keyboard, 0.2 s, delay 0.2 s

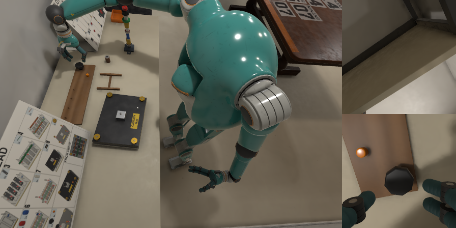R -420 703 703, 0 100 0, -99 0 11, 53, tips 0 -35 145, 12 34 147, -12 35 146. L 245 934 149, -98 -14 -11, 17 -58 -79, 126, tips 0 75 145, 12 -74 147, -12 -74 147. Base. Camera 1544, 10 86 49, 99 -12 0

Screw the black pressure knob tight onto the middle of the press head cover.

R> f16 s1 q1
